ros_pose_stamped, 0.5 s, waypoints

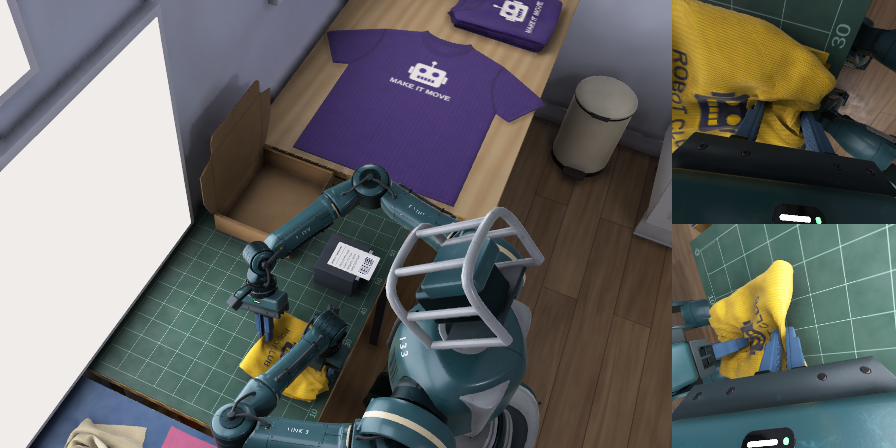R 450 22 61, -27 36 -90, 96 3 -27, 8. L 311 15 15, 9 -2 -100, -100 -4 -9, 50. Base. Camera 12 729 1579, 23 -56 -79, -89 -45 6
right_pose: {position: {x: 0.4502, y: 0.0218, z: 0.0606}, orientation: {x: -0.695, y: -0.682, z: -0.031, w: 0.226}}
right_gripper: {position: 0.0076}
left_pose: {position: {x: 0.3107, y: 0.0146, z: 0.0153}, orientation: {x: -0.721, y: 0.692, z: -0.039, w: 0.025}}
left_gripper: {position: 0.0504}
base: {forward: 0.0000, left: 0.0000, turn_left: 0.000}

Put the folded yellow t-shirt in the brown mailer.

right_pose: {position: {x: 0.4505, y: 0.0219, z: 0.0607}, orientation: {x: -0.695, y: -0.681, z: -0.031, w: 0.227}}
left_pose: {position: {x: 0.3167, y: 0.0158, z: 0.0133}, orientation: {x: -0.720, y: 0.691, z: -0.047, w: 0.038}}
left_gripper: {position: 0.0370}
base: {forward: -0.0001, left: 0.0000, turn_left: 0.000}
